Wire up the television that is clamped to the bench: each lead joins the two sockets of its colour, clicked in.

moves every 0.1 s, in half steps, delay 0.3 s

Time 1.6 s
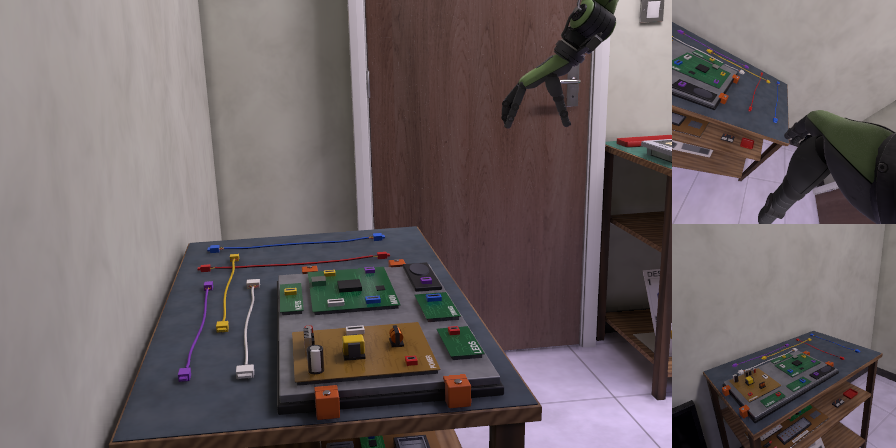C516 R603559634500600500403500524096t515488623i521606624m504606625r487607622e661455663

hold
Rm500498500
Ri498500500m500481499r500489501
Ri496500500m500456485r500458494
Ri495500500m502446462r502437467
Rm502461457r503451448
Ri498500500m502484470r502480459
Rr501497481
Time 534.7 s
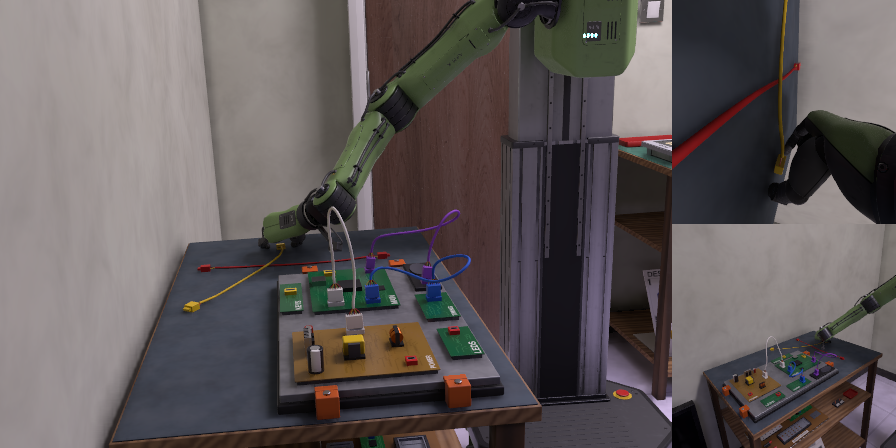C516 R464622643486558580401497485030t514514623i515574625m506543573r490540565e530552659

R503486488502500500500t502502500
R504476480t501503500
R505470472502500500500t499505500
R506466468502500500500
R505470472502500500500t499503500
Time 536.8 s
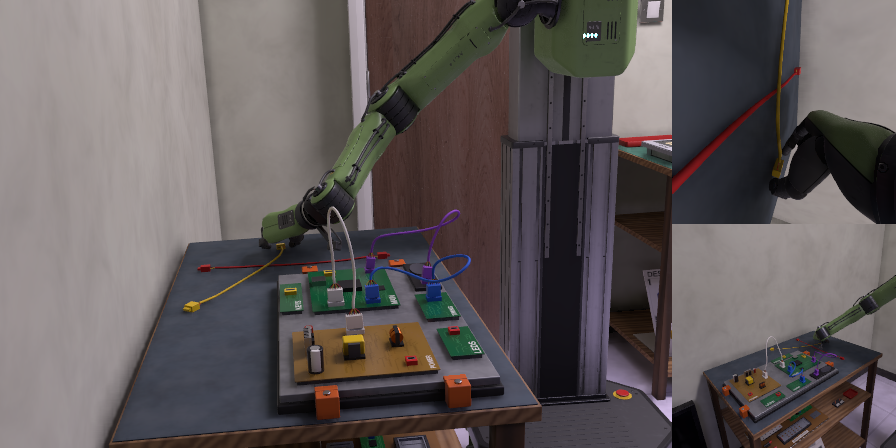C516 R464621640489557581401500487023t515520624i515573625m506543574r490540566e530552655

hold
hold
R502500500
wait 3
Rt500504500i500496500
R500498502
Rt500504500
Rt500504500i500496500
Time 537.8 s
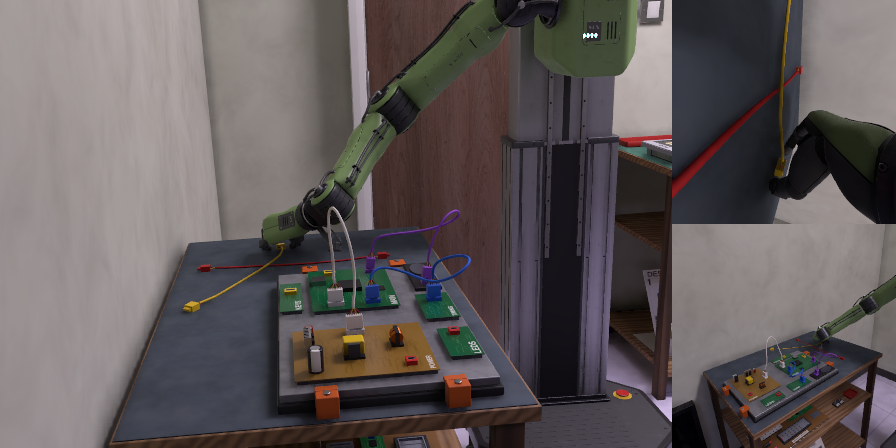C516 R464622640489558581401500487023t515520624i515573625m506543574r490540566e530552656

Rt500504500
Rt500504500i500496500
R500500500t500504500i500496500
Rt500504500
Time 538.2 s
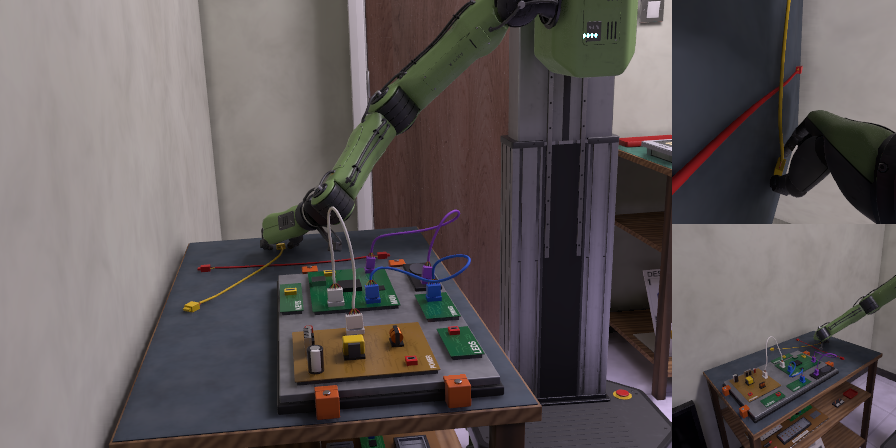C516 R464622641489558581401500487015t515526624i516569625m506543574r490540566e530552656

Rt500504500i500496500
Rt500504500i500496500
Rt500505500i500496500
Rt500504499i500496499
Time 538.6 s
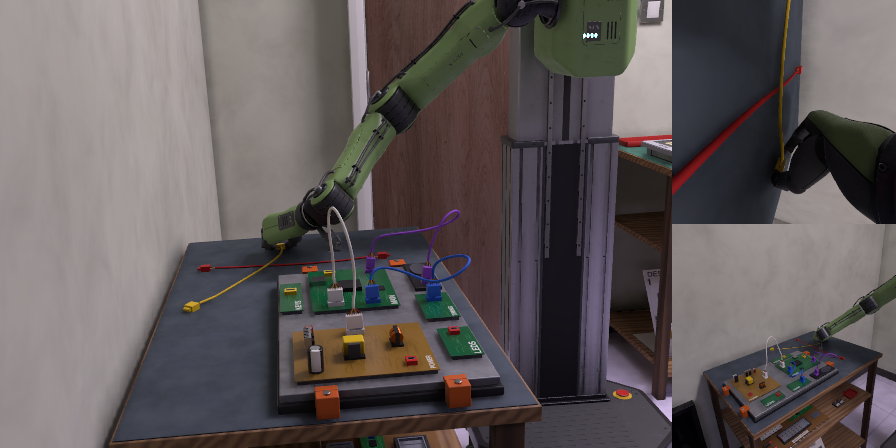C516 R464622641489558581401500487008t515530624i516564625m506543574r490540566e530552656

Rt501511496i502489496m500500498r500500498
Rt502518493i503482493m500500497r500500497
Rt502519493i503482493m500500497r500500497
Rt502519493m500500497r500500497
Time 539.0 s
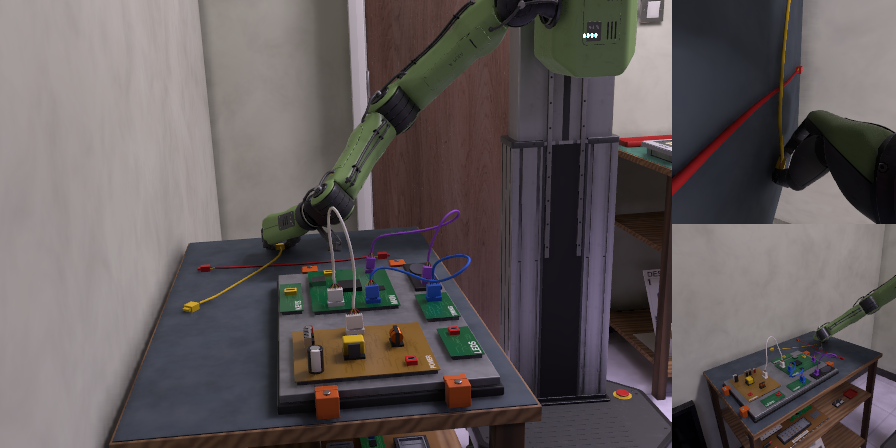C516 R464622641489558581401500487006t515532625i516563626m506543574r490540566e530552656

Ri502482493m500500497r500500497
Rm500500497r500500497
Rm500500497r500500497
hold
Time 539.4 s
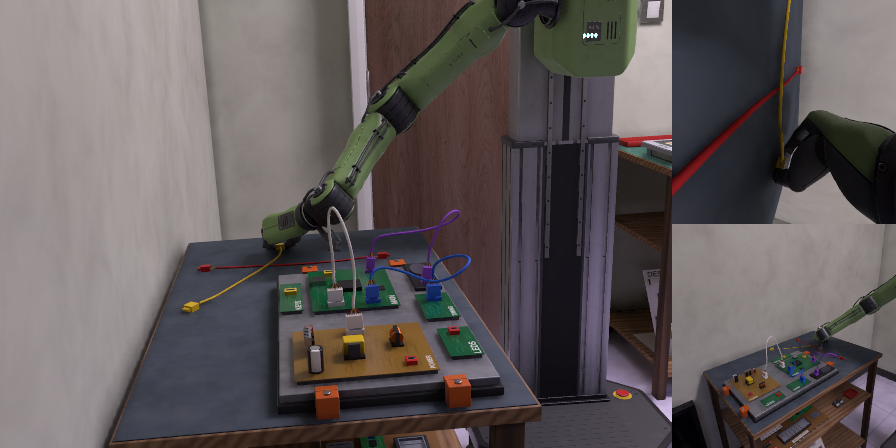C516 R464622641489558581401500487004t516533624i516562625m506544570r490541562e530552656

Rm500500497r500501497
R500498500
R500490500m500500497e500490498
R500474500m500501498r500501499e500476498
R500458500e500460500
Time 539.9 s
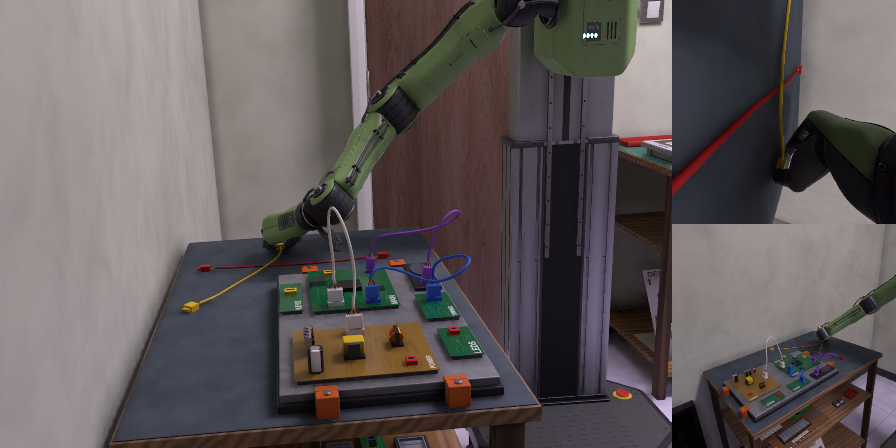C516 R464622641489558581401500487004t516533624i515562625m506544565r490541557e530552656

R502446500e498452502
R502438502e496448504
R502440502e498450504
R500448502e500452500
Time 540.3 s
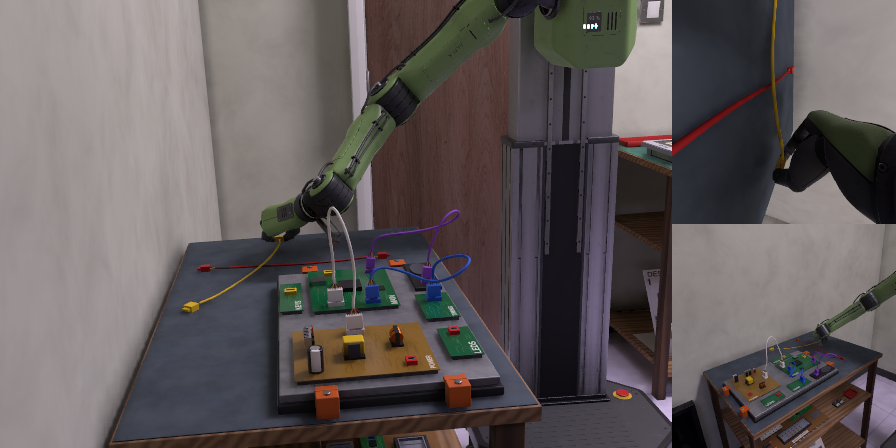C516 R464614640489558581401500487005t516533624i515562625m506545563r490542556e530545655

R500450500e500454500
R502454500e500454498
R502466500e504460498
R502484502
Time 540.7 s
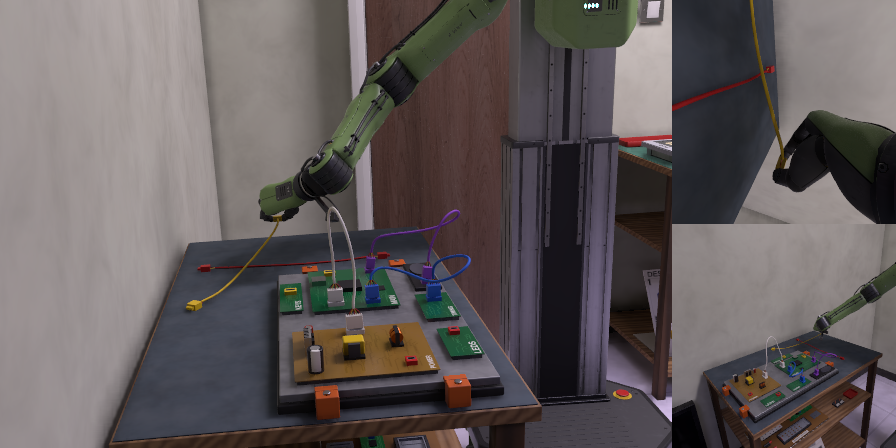C516 R464603640488557581401499487005t516533624i515562625m506545563r490542556e530535656

hold
hold
hold
hold
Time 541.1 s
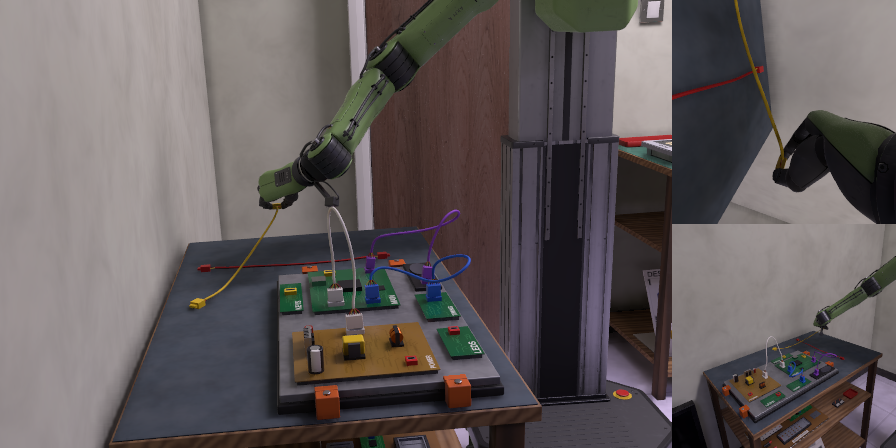C516 R464599641489558581401500487005t516533624i515562625m506545563r490542556e530529656

R500494500493510507500
R500490498486522517500t501523491i504478491r500501500
R498486496477538528500i504477491
R499482492467550539500t502524491
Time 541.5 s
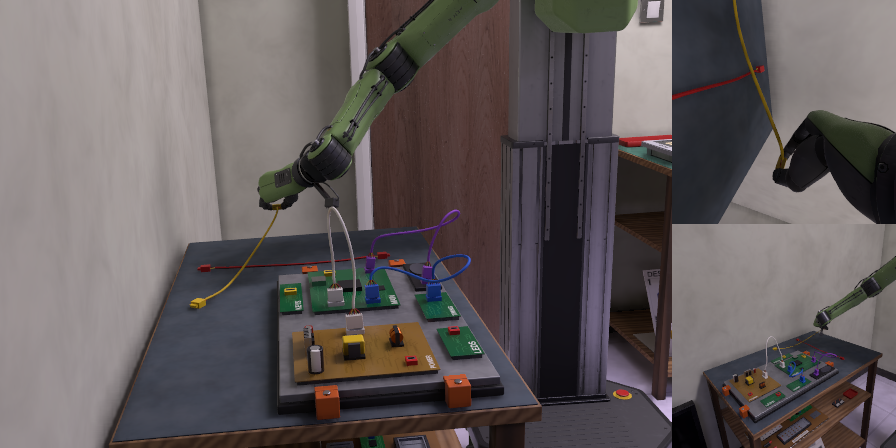C516 R464599641489558581401499487005t516533624i515562625m506545563r490542556e530529656

R501480488462556546500
R506480485462556550500i504476490
R511482475462554550500
R517484462460550552500
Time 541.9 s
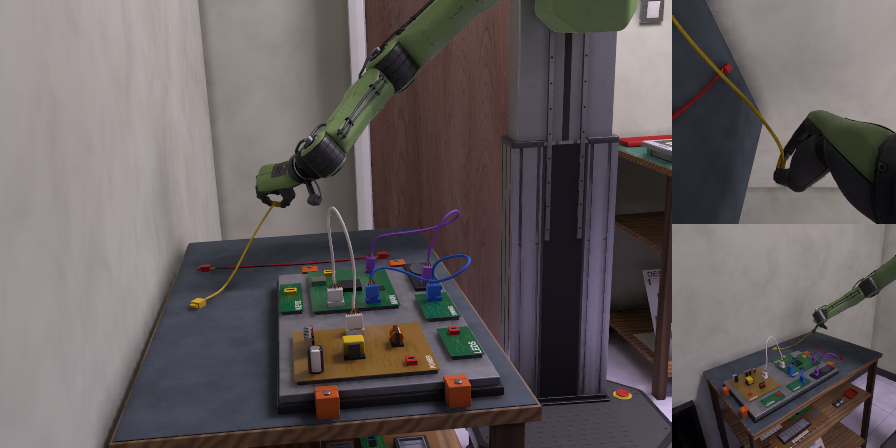C516 R464596638497573568406474524004t514534624i515562625m506545563r490543556e530529649

R525488442456544553500t509521491
R533492423452538553500t510518493i489485493
R541496406446526548500
R550498397445514542500t511518493i491480491
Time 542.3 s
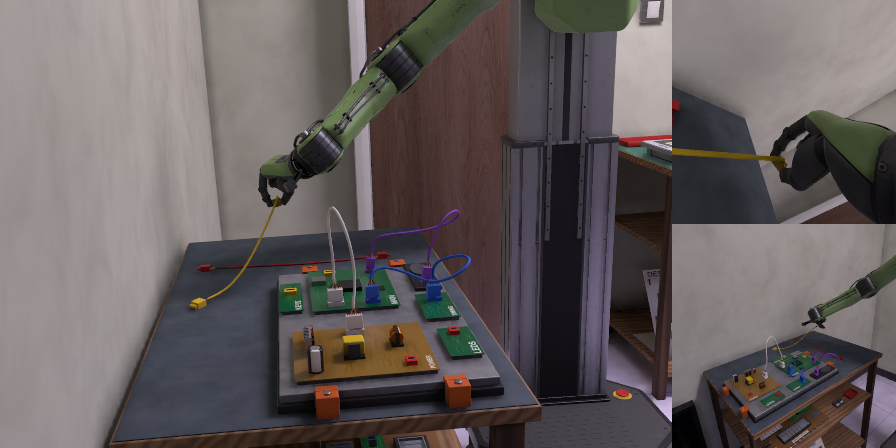C516 R467594630488588546435458564000t507541621i531556624m506545563r490543556e532529643

R561500394444500532500i498475489
R564500397445486522500
R566502401450466510500t507524491i505473489
R561502408458446501500t504524491
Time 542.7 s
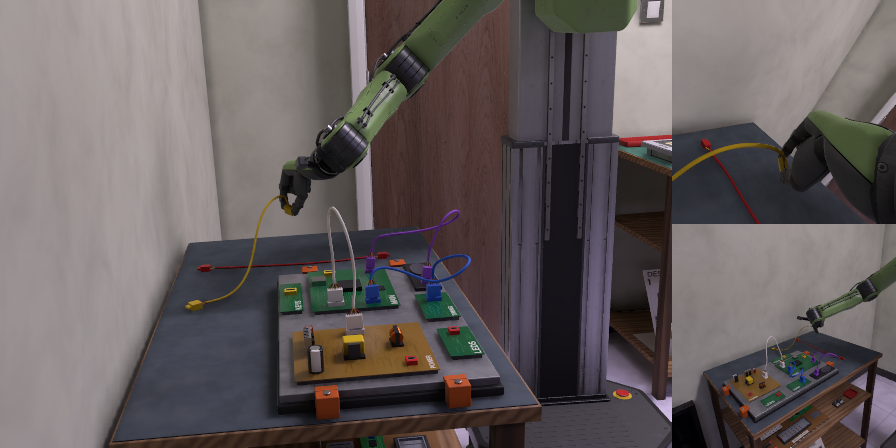C516 R474593611467593518455467583003t507536623i515562626m506545563r490543556e534532642

R550508419470430495500t503525490
R536512432483422494500
R523514442493416495500
R514516449498416500500
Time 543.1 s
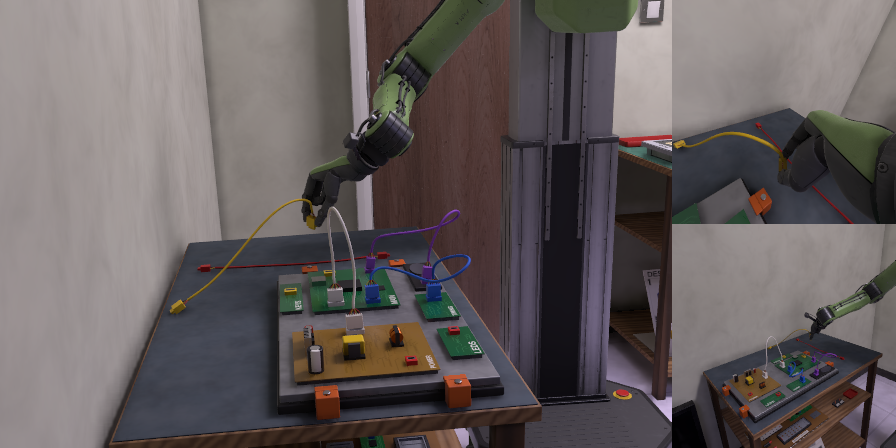C516 R488594588464590473429493570003t506535623i516560625m506545563r490543556e535535653

R509522459502416502500t509524491
R508530469504420504500
R504540482504444502500t509523492
R499542494502472498500
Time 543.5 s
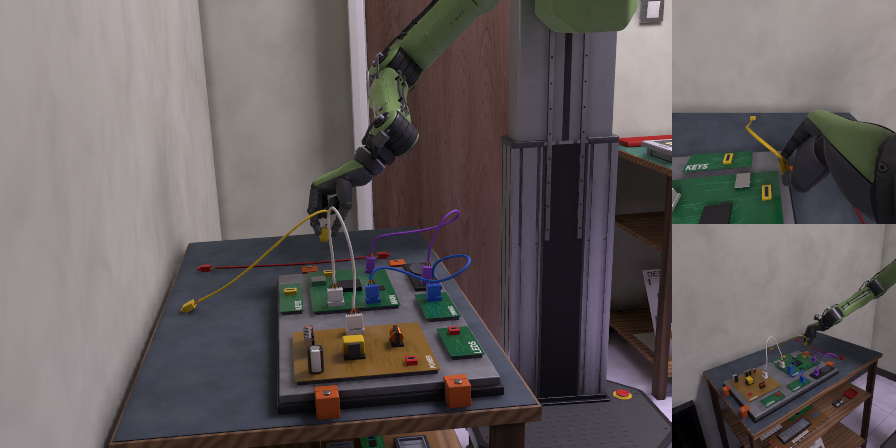C516 R492597576487589456402496520001t502536622i517559625m506545563r490543556e531531662

R496528500
R498510502
hold
hold
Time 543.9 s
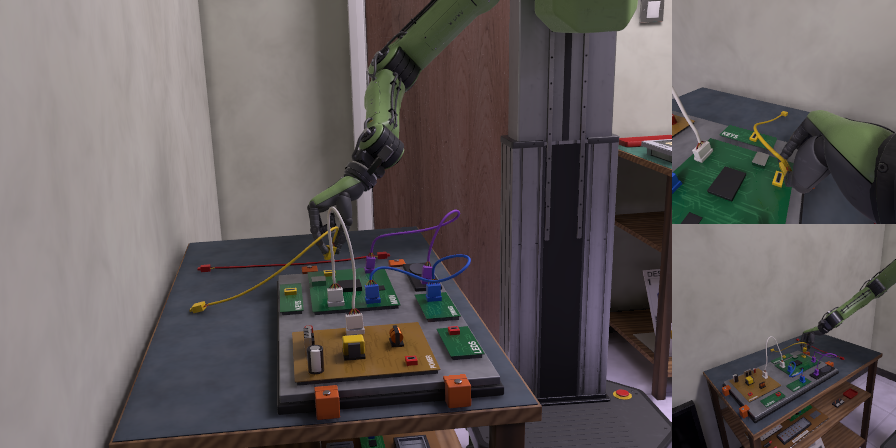C516 R493605574499590456400496494000t498536621i517557625m506545563r490543556e532532663

Rt512522493i503479490
hold
R498500500
Rt520523494
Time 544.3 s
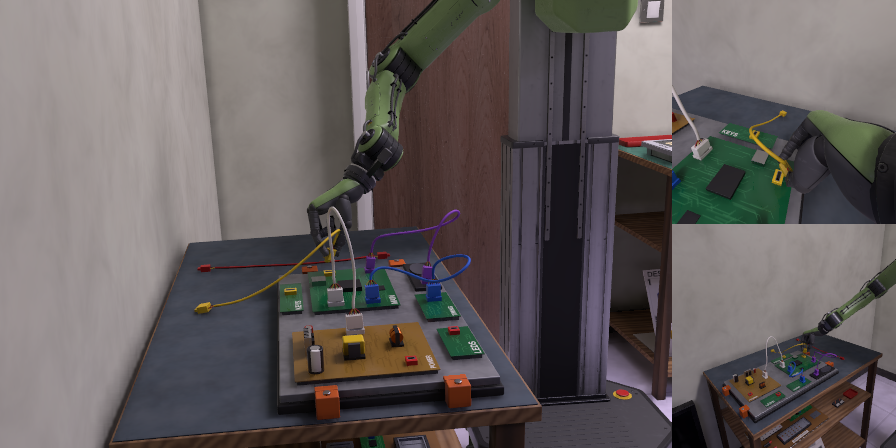C516 R493604574499590456400496494000t497537621i518556624m506545563r490543556e532532663

hold
hold
hold
Rt519524492i501479490
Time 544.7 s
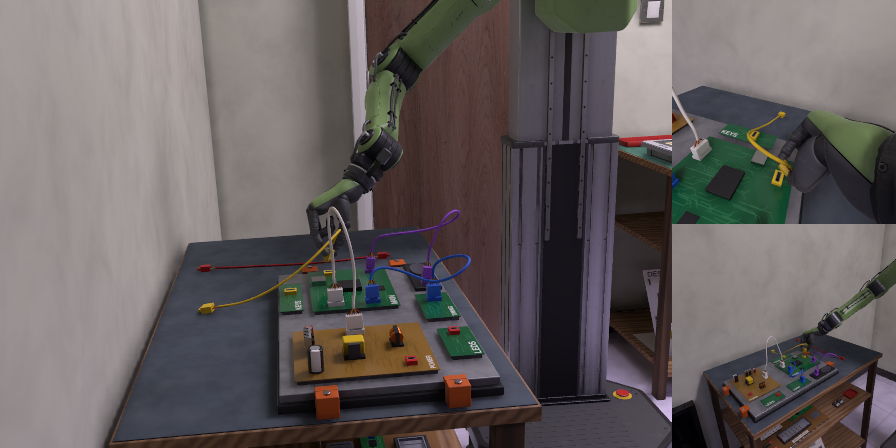C516 R493605574499590456400496494000t497538621i519555624m506545563r490543556e532532663

hold
hold
Rt519522494i501481491
Rt518519495i500483492
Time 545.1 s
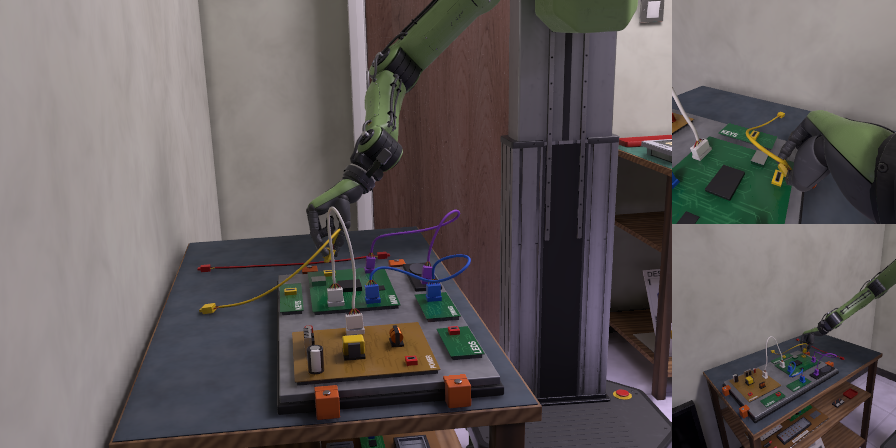C516 R493605574499590456400496494000t498538621i519555624m506545563r490543556e532532663

Rt519518496i502484494
Rt518518496i503486495
Rt514518496i501486495
Rt509517495
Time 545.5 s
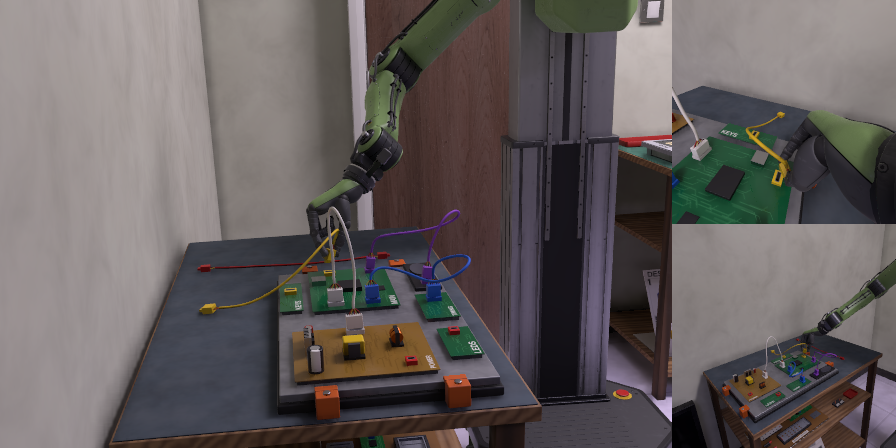C516 R493605574499590456400496494001t500535623i517557625m506545563r490543556e532532663

Rt507517495
Rt505517495i502484494
hold
hold
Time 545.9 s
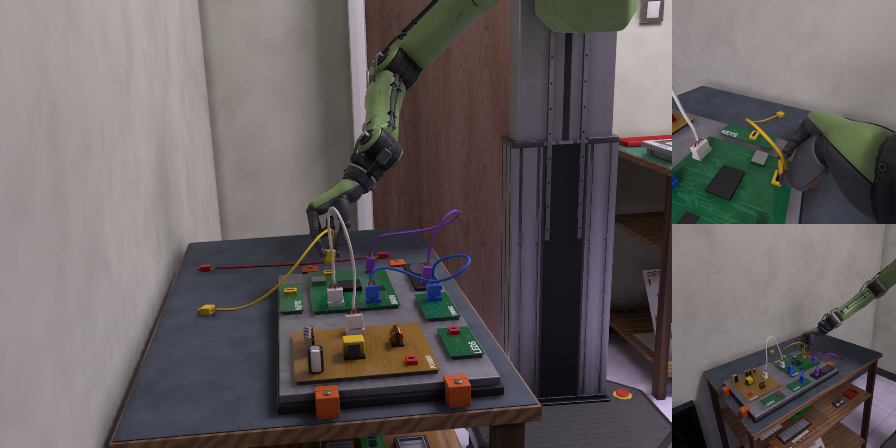C516 R493605574499590456400496494004t505534624i516560626m506545563r490543556e532532663

Rt506516496
hold
Ri503485495
hold
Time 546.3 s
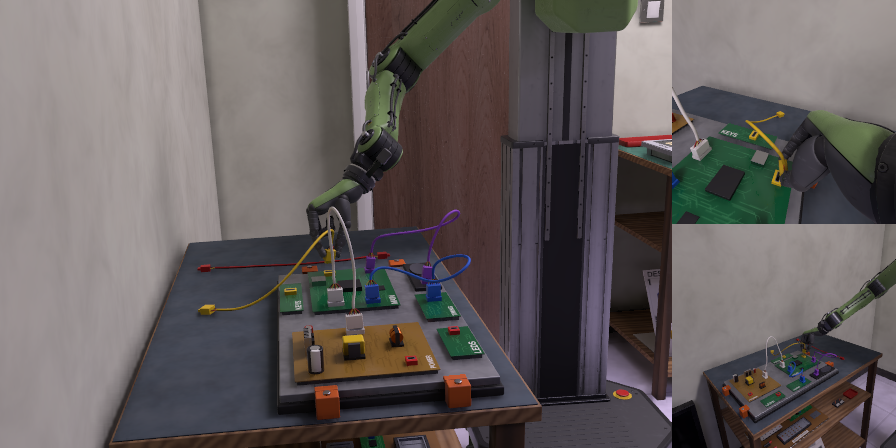C516 R493605574499590456400496494003t504534624i516559626m506545563r490543556e532532663

hold
hold
hold
Rt507514497i501488496
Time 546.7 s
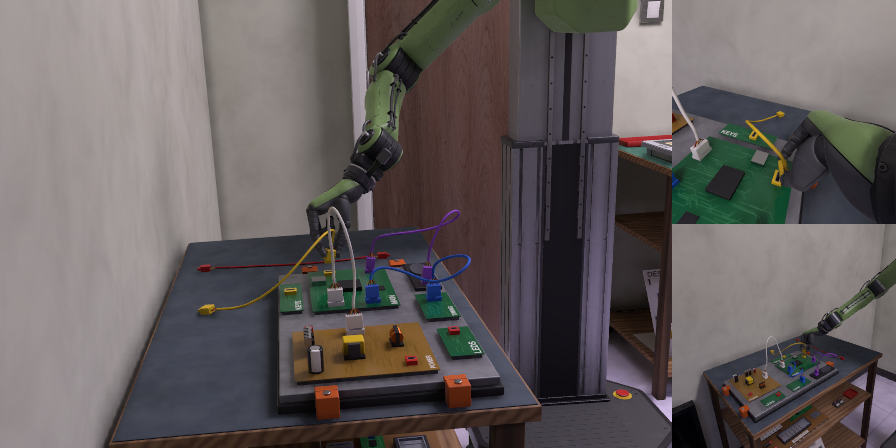C516 R493605574499590456400496494003t503534624i517559626m506545563r490543556e532532663

Rt507513497i500489496
Rt507512497i500490496
Rt508511498
Ri501490497
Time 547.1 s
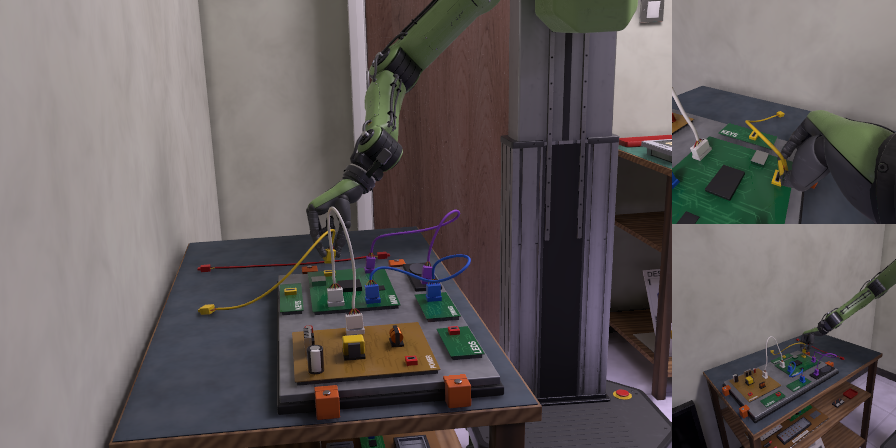C516 R493605574499590456400496494003t504534624i517559626m506545563r490543556e532532663

hold
hold
hold
hold
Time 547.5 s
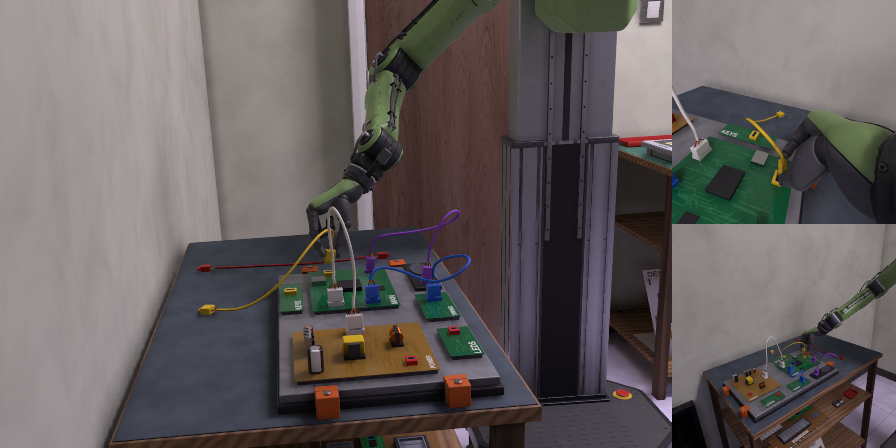C516 R493605574499590456400496494005t507533624i516560626m506545563r490543556e532532663

R500502498494508495500t503515496i502485495m500500501r500499501
R500506498489518491500t502519494i503481493
R500510500485524488500m500501500
R498512500485526488500m500500499r500501499
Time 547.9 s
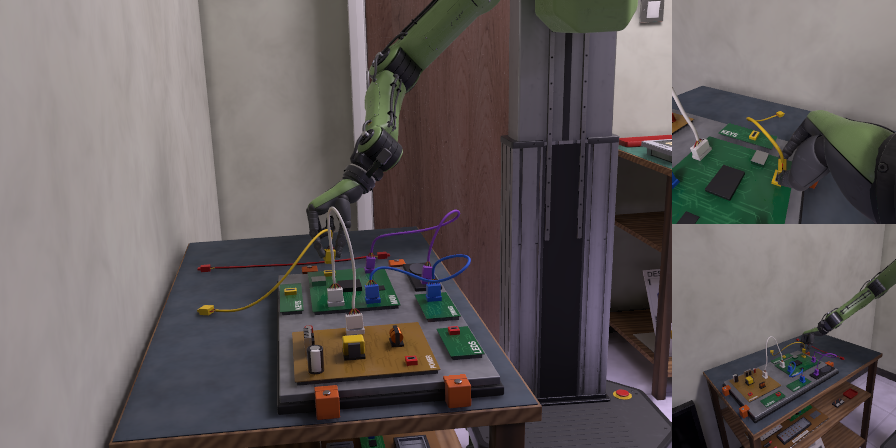C516 R493605574499589455400497496004t507533624i516560626m506545563r490543556e533532663

R498512498487524488500
R500510498491518491500
R500506500494510495500
hold
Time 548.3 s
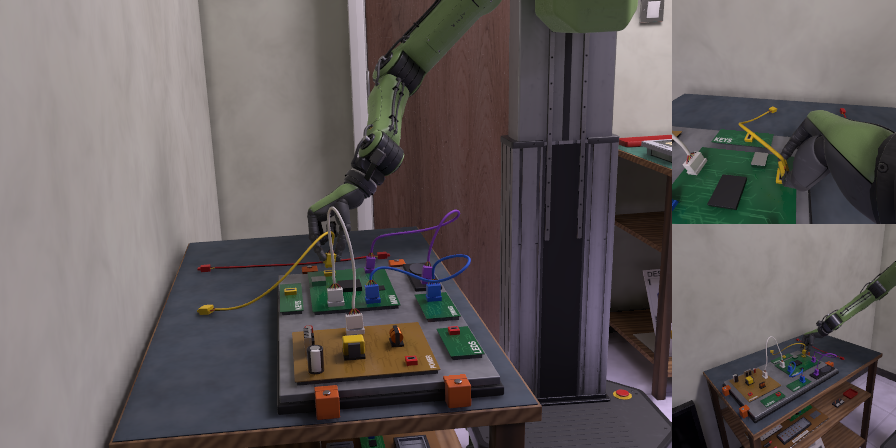C516 R493607573498584446401506513002t501534623i517558625m506545563r490543556e535535661

hold
hold
R500498500t509514497i501488495
R500496500t510512498i501490497
R500494500t511511498i501492497
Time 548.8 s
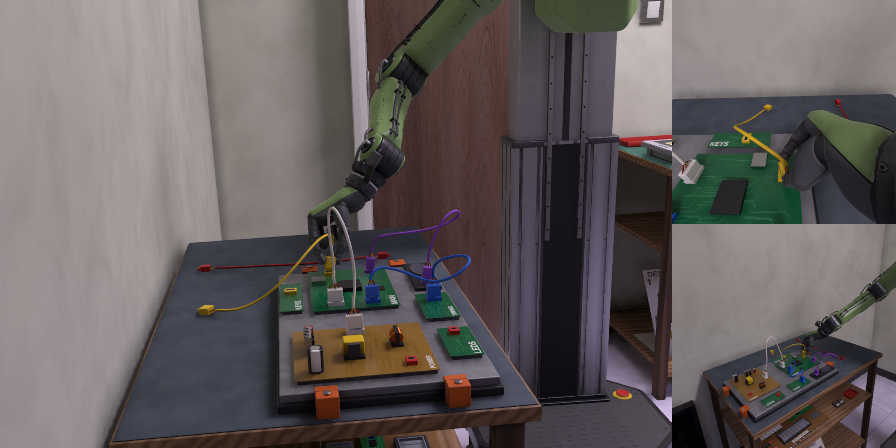C516 R492608573497583444402508517002t501534623i517558625m506545563r490543556e535535660

R502496500500496502500t510510499i501492498
R502496500502494502500t509510498i501492497m500500501r500499501
R500496500504490504500t507509498i501492497m500500502
R500496498506488505500t506509498r500499502
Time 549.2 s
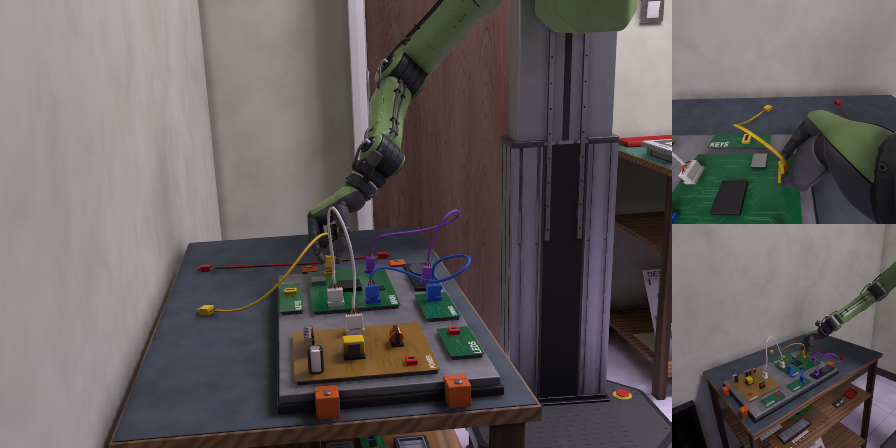C516 R492607573497583444402508517004t505533624i516560626m506545563r490543556e535535661

R500498500507484507500i500492498m500500502
R502500500507484507500m500499502r500499502
R500500500507484507500t504509498i501492498
R502500500505484507500m500500502
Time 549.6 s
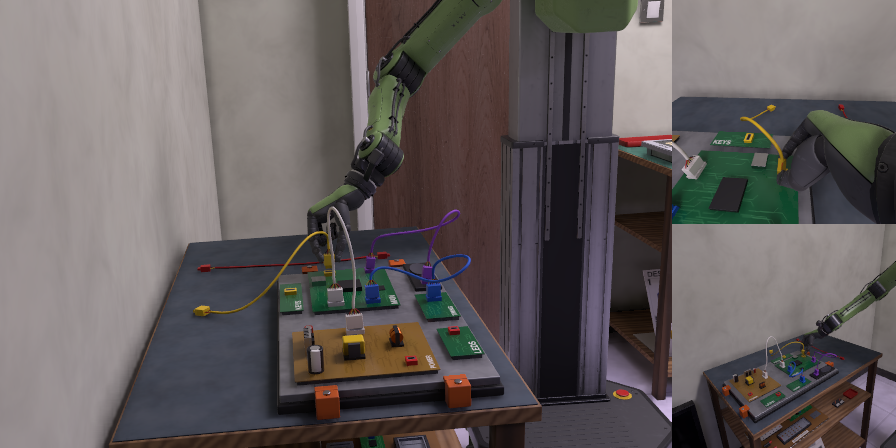C516 R493607573499585447401505510005t509533625i516561626m507545565r490542557e534534662

R500498500505486507500r500500501
R502498502504488504500m500500501
R502498500502492502500
R502500500502496502500
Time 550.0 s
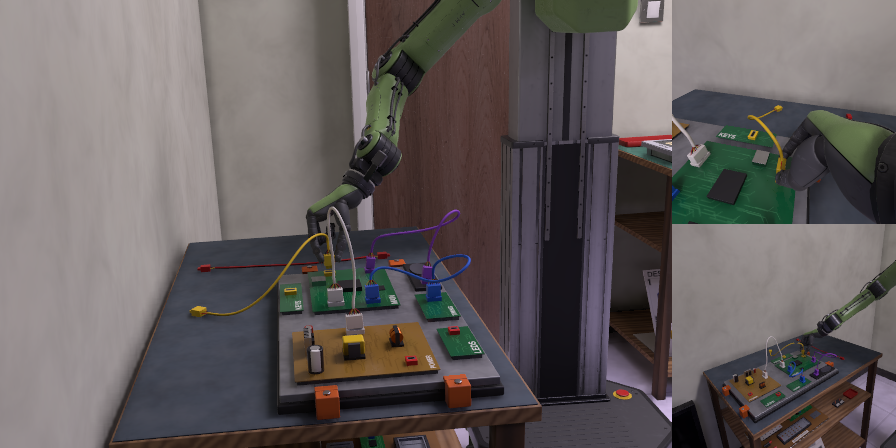C516 R493607573501587451400500498005t510533625i516561626m507544567r490541559e533533662

Ri500492498r500500501
hold
R500500500
hold
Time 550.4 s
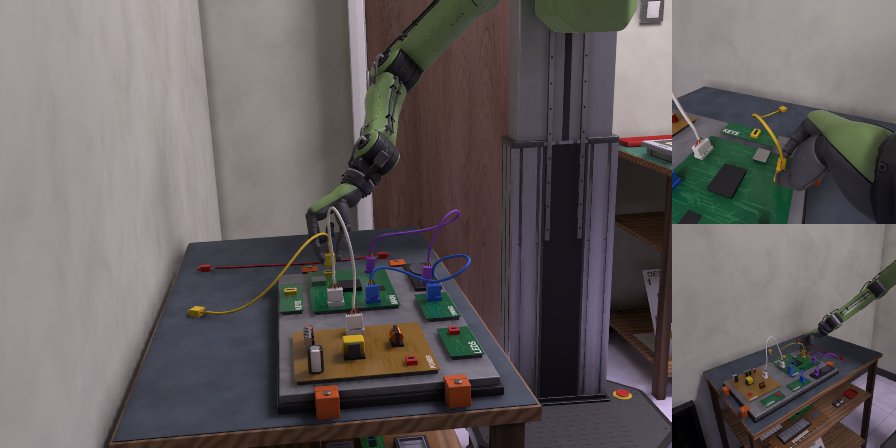C516 R493606573501588453400498493005t510533625i516561626m507544567r490541560e533533663

hold
hold
hold
R500502500496502498500t501512497i502488496
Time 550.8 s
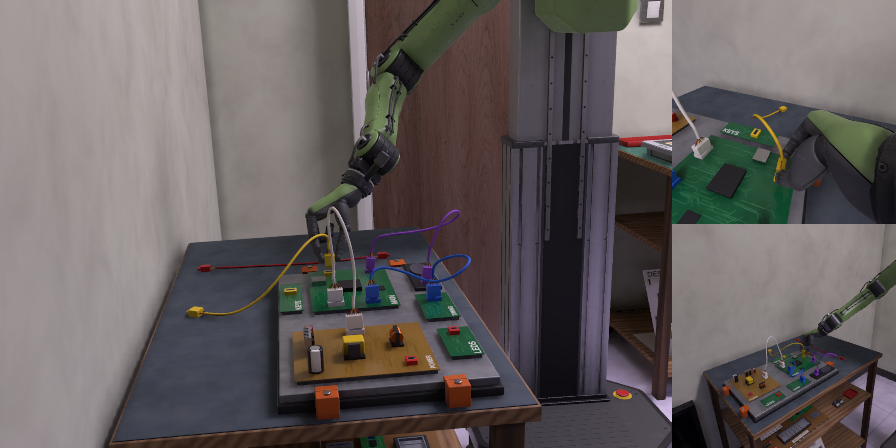C516 R493607573501588453400498493005t511533625i515562626m507544567r490542561e533533663

R498506500493506493500t500516495i503483494m500500499r500500498
R498508500491506493500t500517495i503483494m500500497r500501497
R498506500493506495500
R498504500m500500497r500501498
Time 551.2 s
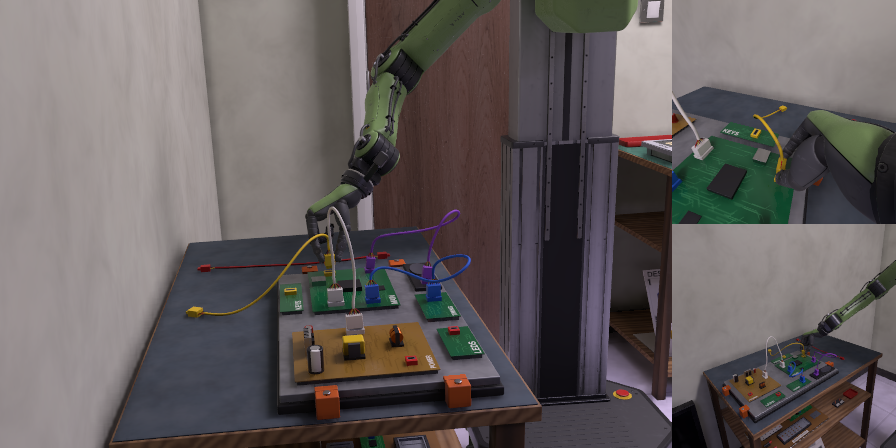C516 R493607573502587451400499494005t509533625i516561626m507544567r490541560e533533663

R500504500
R500506500500500500500
hold
R500506502
